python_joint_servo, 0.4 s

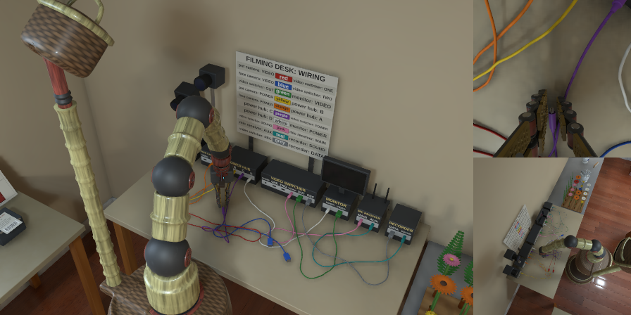R joints -18 27 35 85 0 33 -17, 585 183 889, -1 -1 -100, 58 -82 0, 15. Torso joints 296. Base. Camera -595 -626 2271, 66 41 -63, 52 -85 -1
arm.servo_j([-0.319, 0.476, 0.606, 1.483, -0.006, 0.579, -0.295])
arm.gripper.move(0.015)
torso.move(0.296)
base.move(0.000, 0.000, 0.000)

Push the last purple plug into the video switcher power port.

arm.servo_j([-0.309, 0.450, 0.632, 1.523, -0.004, 0.531, -0.305])
